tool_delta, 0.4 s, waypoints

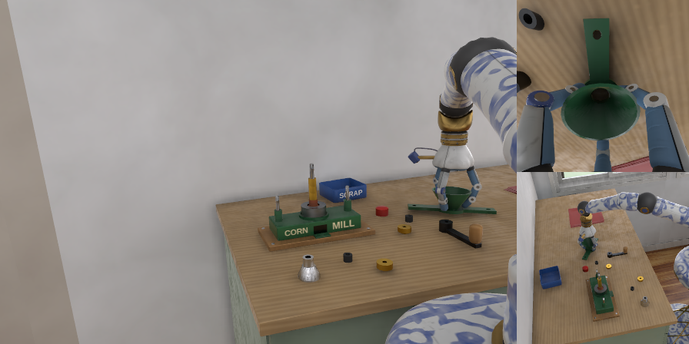R 461 343 950, -1 100 0, 75 1 66, 47, tips 0 -36 146, 24 15 146, -26 15 146. Base. Camera 369, -2 23 97, 100 8 0

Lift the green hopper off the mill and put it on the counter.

R500500505500500500485t500501500i500500501m501500499 B500500500
